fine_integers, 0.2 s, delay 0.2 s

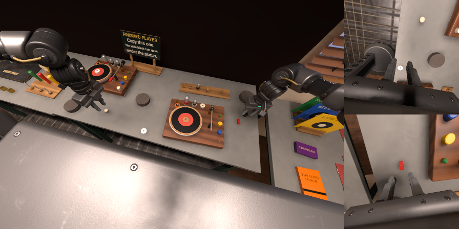R 575 -320 123, 0 0 -100, -13 99 0, 35. L 346 429 253, 0 0 -100, 99 -11 0, 26. Base. Camera 113 16 751, 48 12 -87, 25 -97 0
57526,-31976,12302,1973,-31305,-40,3477,34564,42922,25264,-23343,-20994,47,2601,0,0,0

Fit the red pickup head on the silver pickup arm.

57629,-31932,4815,371,-31417,-54,3476,34593,42937,25229,-23338,-20990,54,2601,-15,0,1
